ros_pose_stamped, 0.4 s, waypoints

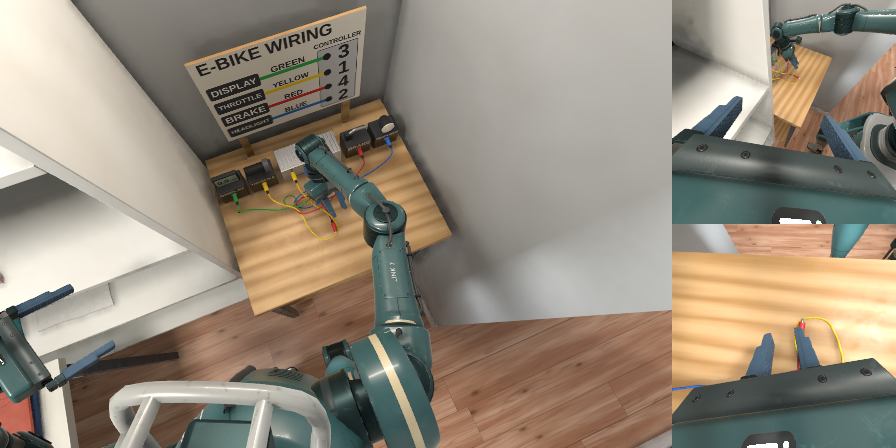R 482 -296 895, -57 -13 -81, -30 95 6, 30. L 336 213 1252, 34 -75 -56, -94 -33 -13, 110. Base. Camera 159 -171 1836, 29 -10 -95, -37 -93 -1
right_pose: {position: {x: 0.4817, y: -0.2958, z: 0.8953}, orientation: {x: 0.152, y: -0.939, z: 0.019, w: 0.307}}
right_gripper: {position: 0.0297}
left_pose: {position: {x: 0.3361, y: 0.2125, z: 1.2516}, orientation: {x: 0.704, y: -0.535, z: 0.411, w: 0.222}}
left_gripper: {position: 0.1100}
base: {forward: 0.0000, left: 0.0000, turn_left: 0.000}

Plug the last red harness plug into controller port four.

right_pose: {position: {x: 0.4651, y: -0.2733, z: 0.8647}, orientation: {x: -0.043, y: -0.952, z: -0.012, w: 0.301}}
left_pose: {position: {x: 0.3360, y: 0.2123, z: 1.2517}, orientation: {x: 0.704, y: -0.535, z: 0.411, w: 0.222}}
